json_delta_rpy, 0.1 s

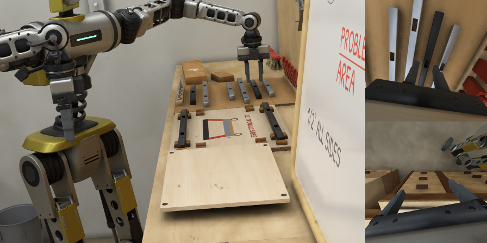R 359 -301 158, 0 0 -100, -77 64 1, 110. L 274 627 57, 0 0 -100, 80 60 0, 35. Base. Camera 1305 -1032 492, -62 73 -28, 78 62 -10

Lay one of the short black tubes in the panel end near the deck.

{"left": {"position": {"x": -0.1, "y": 0.3, "z": -4.0}}}
